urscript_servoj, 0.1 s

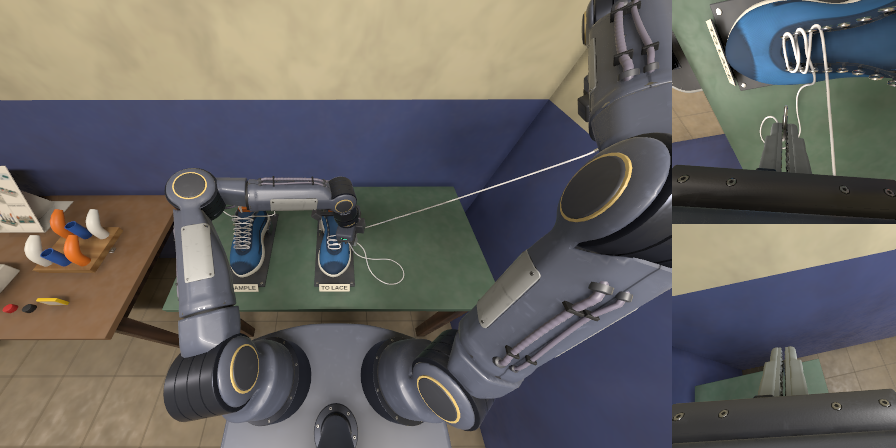R joints -32 20 -59 59 -40 89 -110, 419 -520 560, -9 -64 -77, -99 14 0, 3. L joints 9 67 61 99 -72 68 -26, 428 -58 183, 1 -20 -98, 97 -25 7, 4. Torso joints 579. Base. Head 0 54. Camera 46 -1 803, 59 0 -81, 0 -100 0
servoj([-0.5639, 0.3482, -1.0285, 1.0380, -0.6896, 1.5515, -1.9160]) # right
rq_move(249) # right
servoj([0.1528, 1.1762, 1.0731, 1.7228, -1.2497, 1.1947, -0.4459]) # left
rq_move(246) # left
set_torso([0.579])
set_base([0.000, 0.000, 0.0000])
set_head([0.0000, 0.9421])

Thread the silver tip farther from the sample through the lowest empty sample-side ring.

rq_move(255) # right
servoj([0.2688, 1.1809, 1.0932, 1.6865, -1.2302, 1.1702, -0.5655]) # left
rq_move(255) # left
